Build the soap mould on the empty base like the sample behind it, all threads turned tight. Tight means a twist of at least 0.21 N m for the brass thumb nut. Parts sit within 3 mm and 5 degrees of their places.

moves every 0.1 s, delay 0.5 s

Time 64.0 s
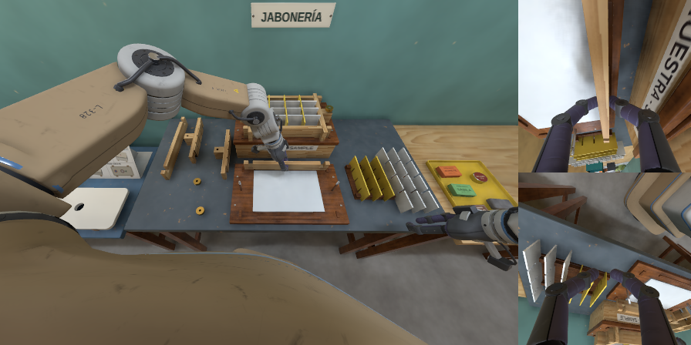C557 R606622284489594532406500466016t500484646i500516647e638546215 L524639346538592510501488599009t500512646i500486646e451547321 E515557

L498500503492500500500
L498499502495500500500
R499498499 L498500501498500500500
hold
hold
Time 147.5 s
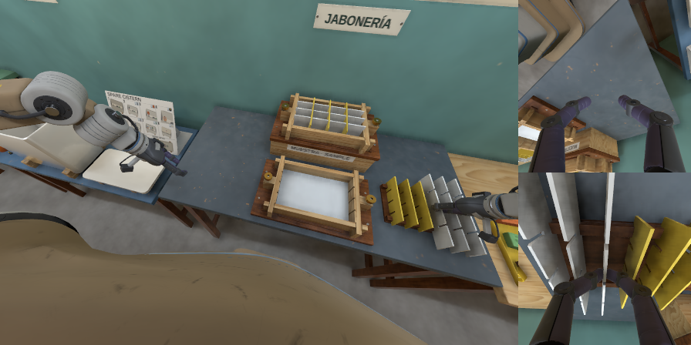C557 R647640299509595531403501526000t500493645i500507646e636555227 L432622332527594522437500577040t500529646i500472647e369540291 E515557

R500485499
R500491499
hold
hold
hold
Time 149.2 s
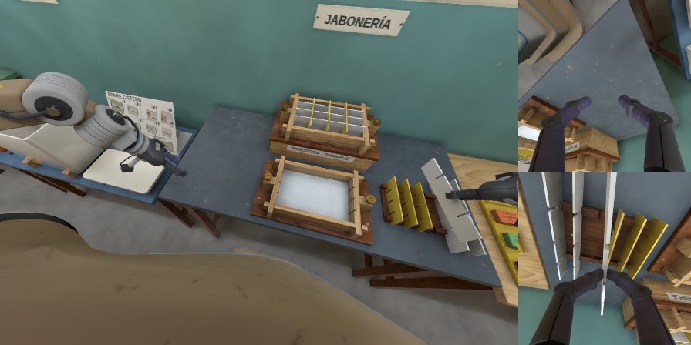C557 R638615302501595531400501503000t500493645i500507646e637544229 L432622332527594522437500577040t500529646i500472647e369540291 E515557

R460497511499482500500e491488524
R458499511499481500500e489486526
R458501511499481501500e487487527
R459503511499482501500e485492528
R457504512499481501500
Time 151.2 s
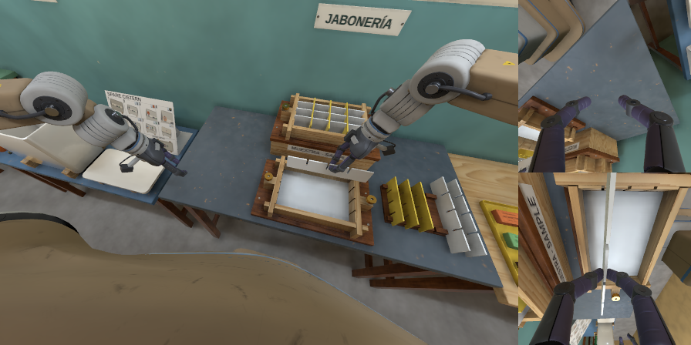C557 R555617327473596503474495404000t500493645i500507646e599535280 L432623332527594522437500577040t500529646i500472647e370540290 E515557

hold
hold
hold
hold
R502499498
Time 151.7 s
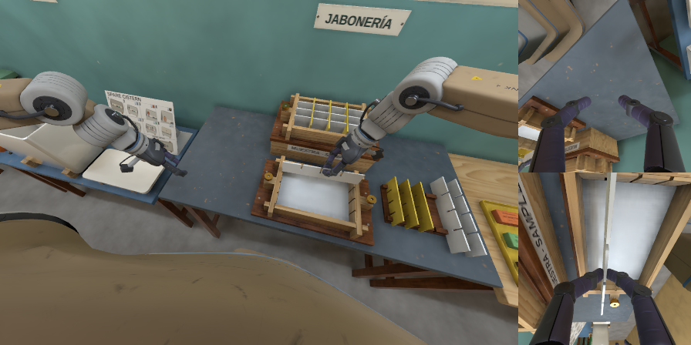C557 R553621328472596503476496403000t500493645i500507646e599538280 L432622332527594522437500577040t500529646i500472647e369540290 E515557

hold
hold
hold
hold
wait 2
R501500499
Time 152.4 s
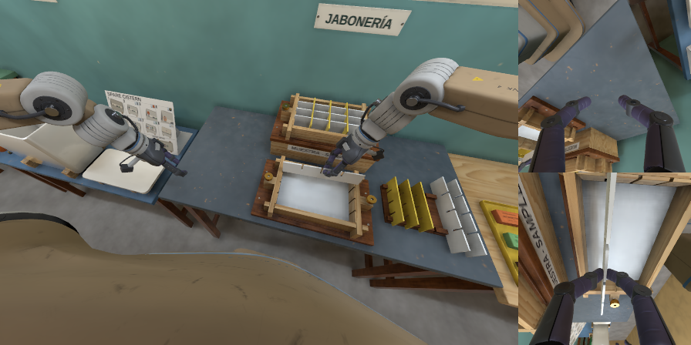C557 R554622327472596503475496403000t500493645i500507646e599538280 L432622332527594522437500577040t500529646i500472647e369540290 E515557

R501502499
R501504499
R501504499
R501503498
R501501497
R501501498
R500501500
R499503500
R499505498
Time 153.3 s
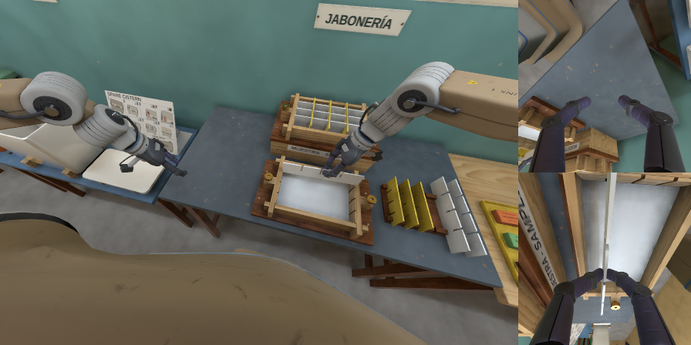C557 R554624328472596503475496403000t500493645i500507646e599539280 L432622332527594522437500577040t500529646i500472647e369540290 E515557

R499505498
R499505498
R500503498
R500501498
R500501499500500501500
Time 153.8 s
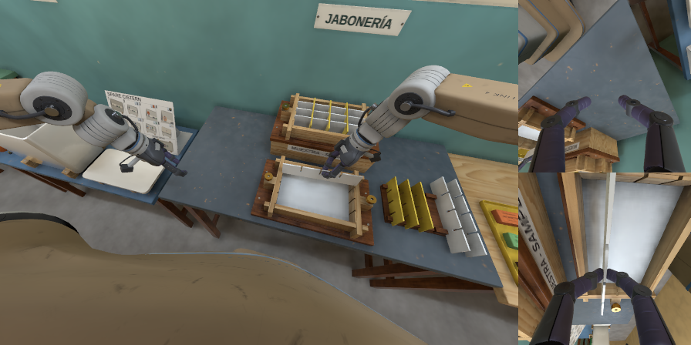C557 R554626328472596503475496403000t500493645i500507646e598540280 L432622332527594522437500577040t500529646i500472647e369540290 E515557

R500502500500500502500
R501504499501500503500
R501506497501500503500
R501504497
R501501498
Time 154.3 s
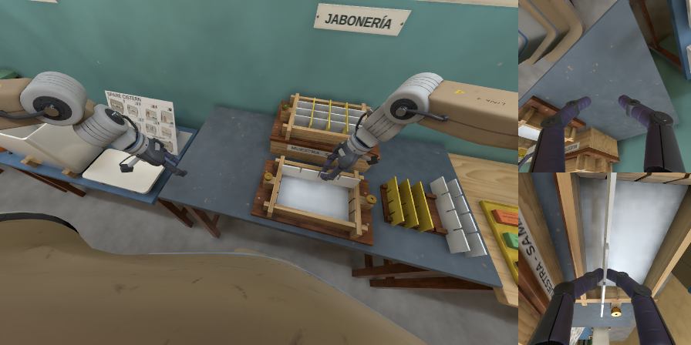C557 R554628328472596503475496403000t500493645i500507646e598542280 L432622332527594522437500577040t500529646i500472647e369540290 E515557

hold
hold
R502505498501500501500
R503512498501500502500
R503513498
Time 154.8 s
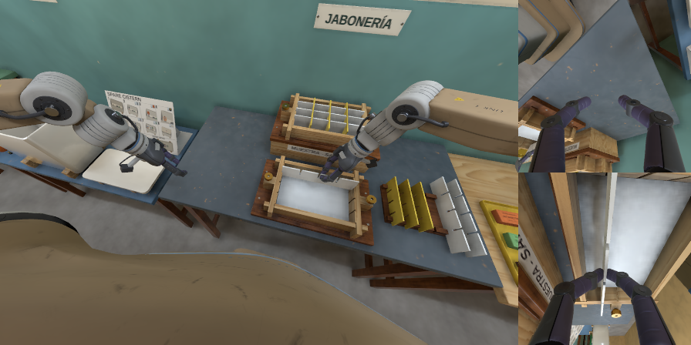C557 R554630328469595503476495403000t500493645i500507646e599544279 L432622332527594521437500577040t500529646i500472647e369540290 E515557

R502509498
R500504498
R500500499
hold
hold
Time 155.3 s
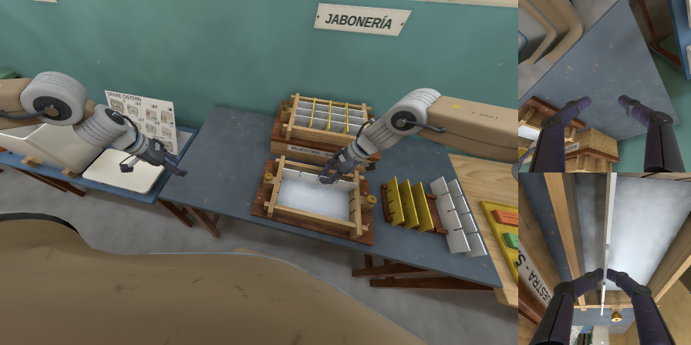C557 R555635328467594504476496403000t500493645i500507646e600547279 L432622332527594522437500577040t500529646i500472647e369540290 E515557

Rt500519490i500469481
Rt500507497i500489495
Rt500499500i500501500
Rt500497500i500503500
Rt500495500i500504500
Rt500491500i500508500
Rt500494500
Ri500504500
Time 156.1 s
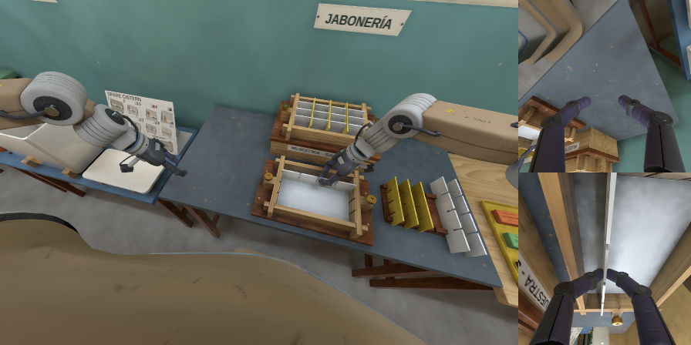C557 R555636328467594504476496403000t500492646i500508647e600548279 L432622332527594522437500577040t500529646i500472647e369540291 E515557

hold
hold
R501497498
R501490498
R502482498500501500500
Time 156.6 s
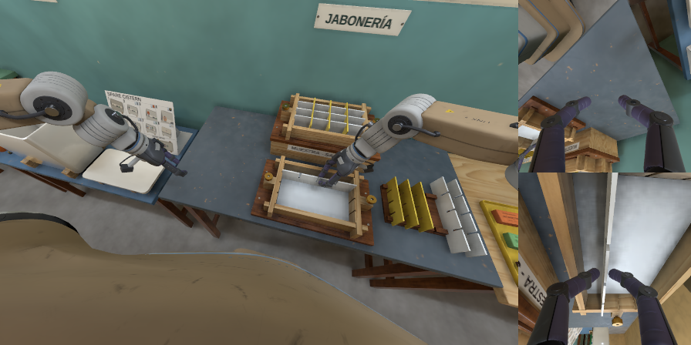C557 R555636328467594504476496403016t500483646i500516647e600548279 L432622332527594522437500577040t500529646i500472647e369540290 E515557

R510476496500504500500
R520474492500508500500e521485489
R531479489500513500500e528486482
R538488486500517500500
R541492486500518500500
R542494486500518500500
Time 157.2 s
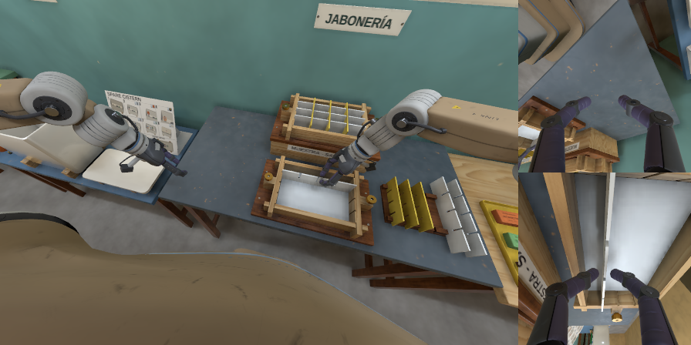C557 R555631327467594505474496403016t500483646i500516647e603544278 L432622332527594522437500577040t500529646i500472647e369540290 E515557

R542494486500518500500
R542494486500519499500
R542494486500519499500
R541495486500518499500
R542496486500518500500
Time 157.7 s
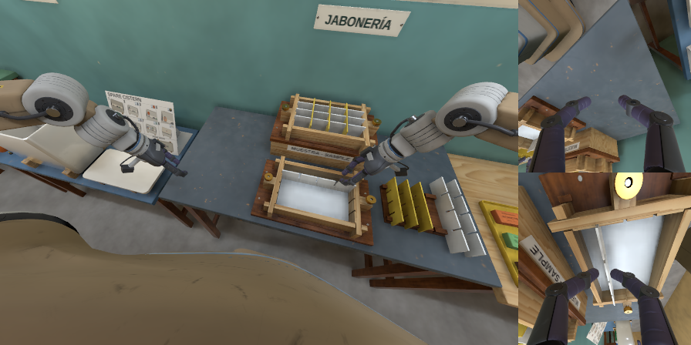C557 R573624322471595514449497414016t500483646i500516647e619541264 L432623332527594521437500577040t500529646i500472647e369540291 E515557

R540498486500518500500
R540499486500518499500
R541500486500518499500
R541502487500518499500
R541503487500518499500
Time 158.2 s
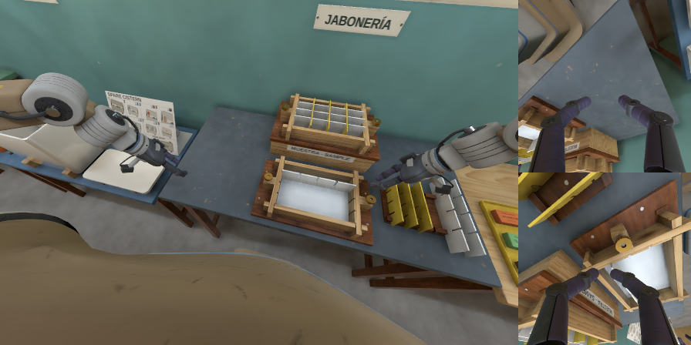C557 R596622315478595523422498437016t500483646i500516647e631541248 L432623332527594522437500577040t500529646i500472647e369540291 E515557

R540504487500518499500e505499483
R539506487500518499500
R540508487501518499500
R541509486501519499500
R540509487500519499500
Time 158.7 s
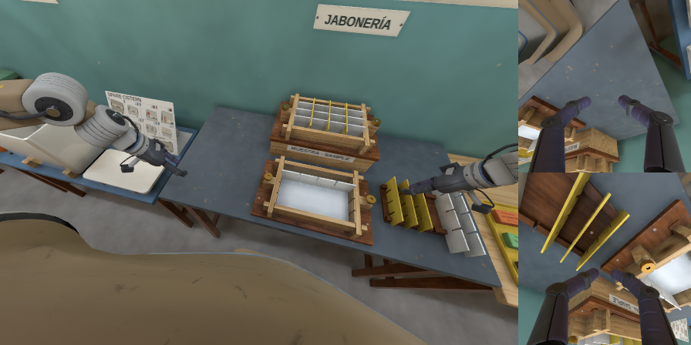C557 R618622309488595529406498467016t500483646i500516647e636542236 L432623332527594522437500577040t500529646i500472647e369540291 E515557

R539509487500518499500
R534508489500515499500
R528506491500513499500
R521504493500510498500
R513502495501506499500
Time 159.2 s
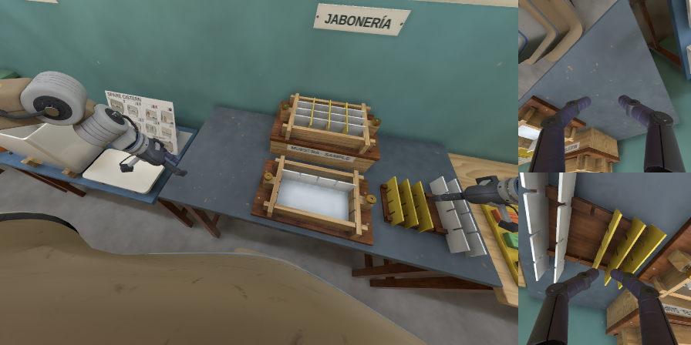C557 R641626302499595532400499500016t500483646i500516647e638543228 L432622332527594522437500577040t500529646i500472647e369540291 E515557

R506500497501503499500
R501499498
hold
hold
hold
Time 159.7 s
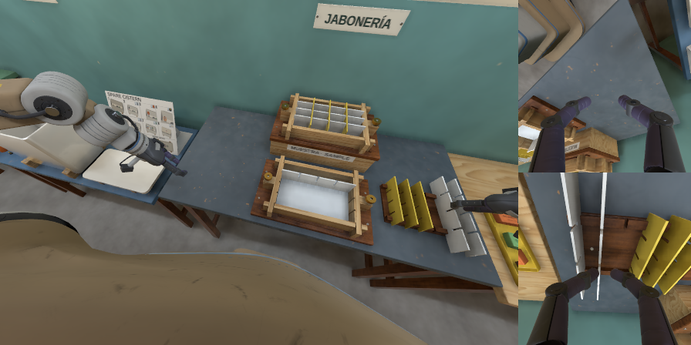C557 R656631297508595531403501524016t500483646i500516647e638544226 L432622332527594522437500577040t500529646i500472647e369540291 E515557

hold
R498498500
R497498500
R498498500
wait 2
R499504498
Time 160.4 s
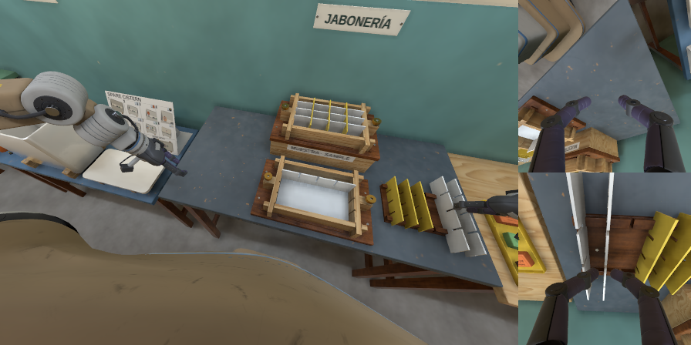C557 R657631297509594531403501526016t500483646i500516647e638544226 L432622332527594522437500577040t500529646i500472647e369540291 E515557

R499509498500500501500
R499513498
R499515498
R499513499
R499510499
hold
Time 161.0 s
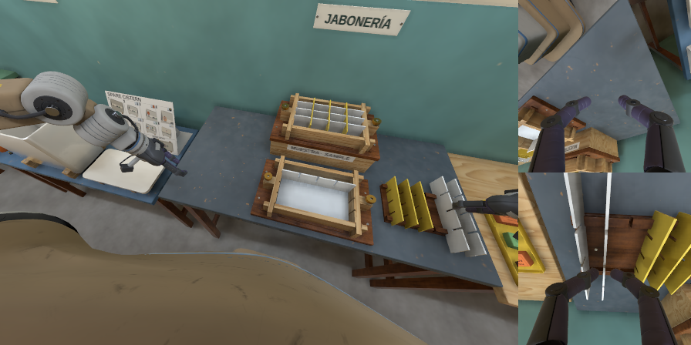C557 R657632297509595531403501526016t500483646i500516647e638545226 L432622332527594522437500577040t500529646i500472647e369540291 E515557

R500500499
hold
Rt500504500i500494500
hold
Rt500504500i500494499
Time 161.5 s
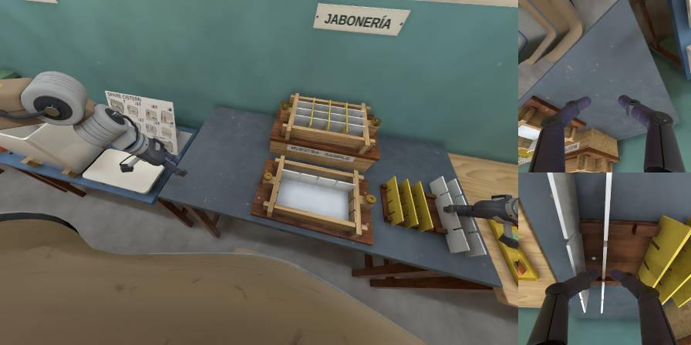C557 R657640297508595531403500526016t500483646i500516647e637548228 L432622332527594522437500577040t500529646i500472647e369540291 E515557

Rt500504500i500494499
Rt500504500i500495500
Rt500504500i500496500
Rt500504498i500494497
Rt500513493i500479488
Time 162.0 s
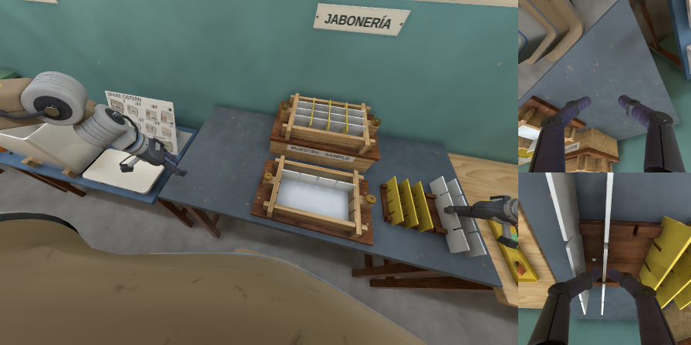C557 R657640297508595531403500526007t500487646i500511647e637548228 L432622332527594522437500577040t500529646i500472647e369540291 E515557

Rt500522487i500467478
Rt500525485i500465475
R499498499
R499493499
R499487499
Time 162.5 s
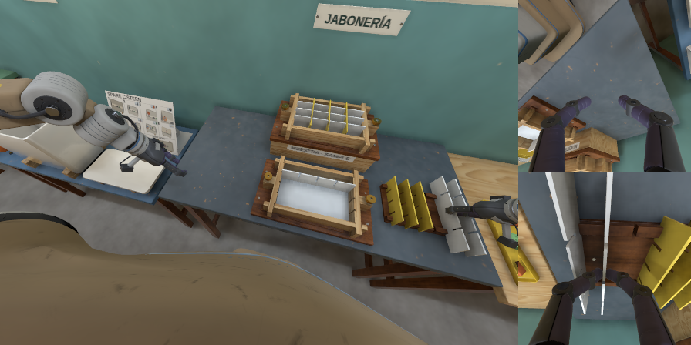C557 R657640297508595531403500526000t500491645i500507646e637548228 L432622332527594522437500577040t500529646i500472647e369540291 E515557

R500482499
R499480499
R499481499
R499485499e500491500
R499491499
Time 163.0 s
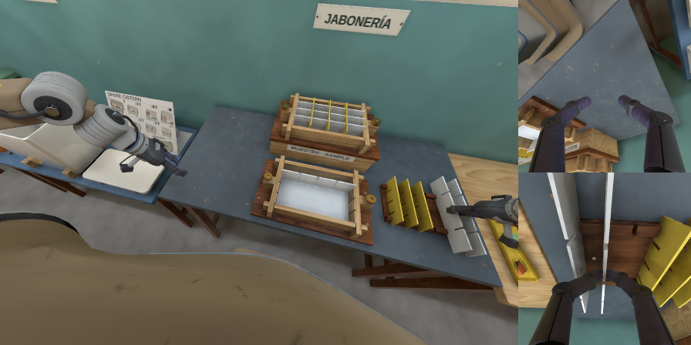C557 R657637297508595531403500526000t500492645i500506645e638547227 L432622332527594522437500577040t500529646i500472647e369540291 E515557

hold
hold
hold
R496495500500498500500
R492491500500495500500
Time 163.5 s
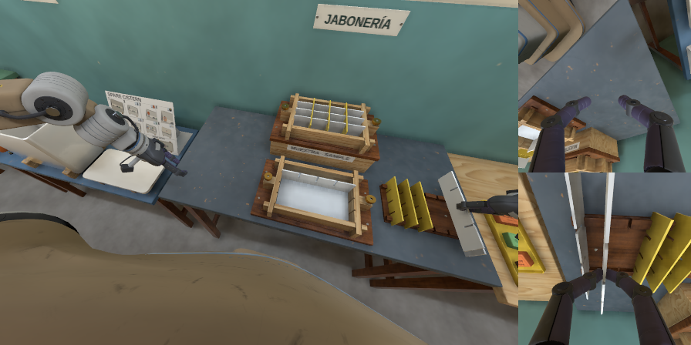C557 R657630297508595532403500526000t500492645i500506645e638543226 L432623332527594522437500577040t500529646i500472647e369540291 E515557

R487487501500491500500
R482483503499487500500
R477481504499484500500
R471480505499482500500
R467483505499482500500
R463485506499481500500
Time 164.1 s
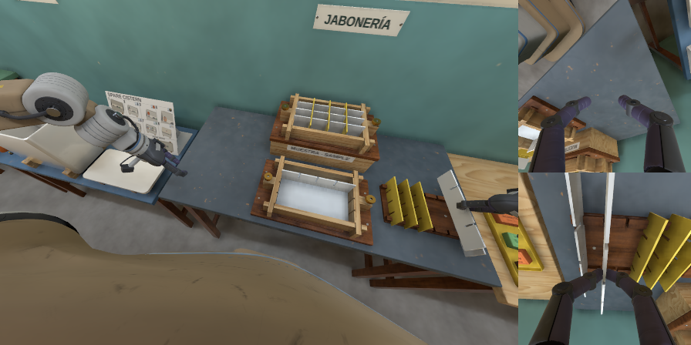C557 R655628297507595532402500521000t500492645i500506645e638542225 L432623332527594522437500577040t500529646i500472647e369540291 E515557

R459488506499481501500
R457491507499481501500
R456493508499481501500
R455494508500482501500
R452496507500482501500
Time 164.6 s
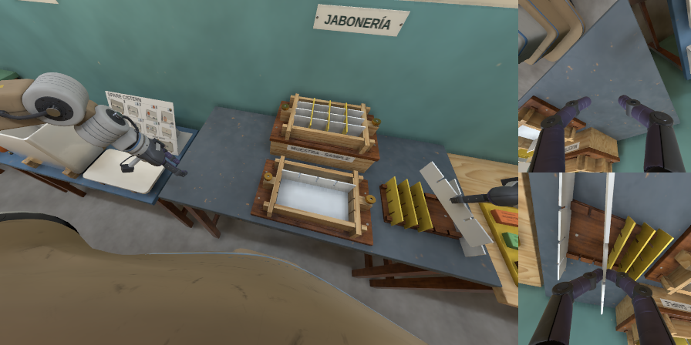C557 R640619300498595531401501490000t500492645i500506645e638540227 L432623332527594522437500577040t500529646i500472647e369540291 E515557

R451497507499481500500e491495527 Le501500502
R450497509499481500500e489494531
R450497509499481501500e486496532
R451497508499481501500
R451497508500481501500
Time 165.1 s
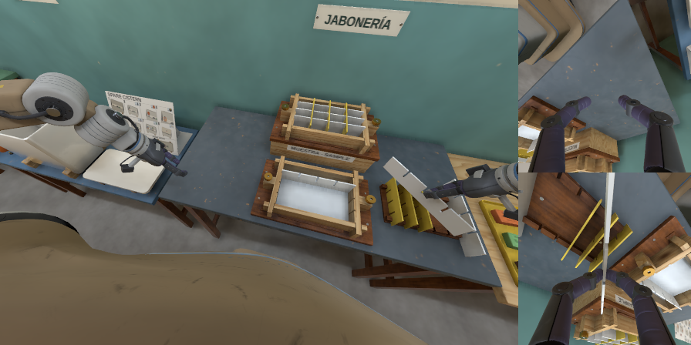C557 R616616305487595527410500457000t500492645i500506645e636539235 L432623332527594522437500577040t500529646i500472647e369540291 E515557

R451498508500482501500
R451498508499482500500
R451497508499482500500
R452497508500482501500
R451498508500481501500e468495531
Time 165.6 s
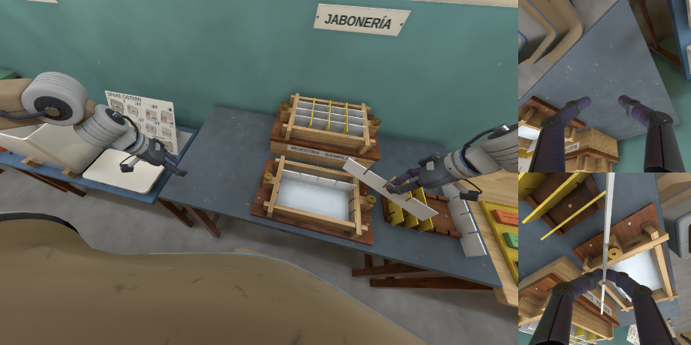C557 R590615310478596519431499428000t500492645i500506645e629536252 L432623332527594522437500577040t500529646i500472647e369540291 E515557

R456500507500483501500
R468508505500488500500
R480515502500493500500
R492516500500497501500
R499511499
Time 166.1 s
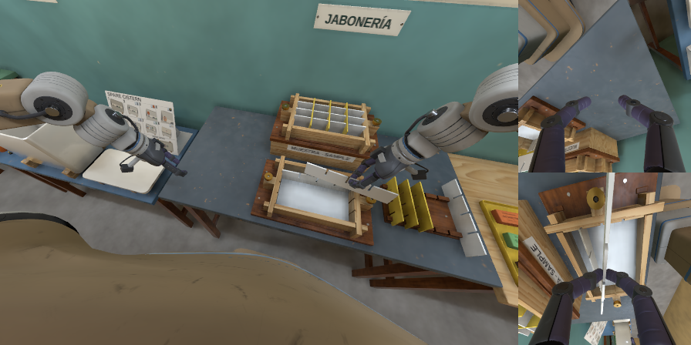C557 R563614314473596509459497409000t500492645i500506645e614535270 L432622332527594522437500577040t500529646i500472647e369540290 E515557

R502505498 L501498498
R501500498501500500500
hold
hold
R501499499
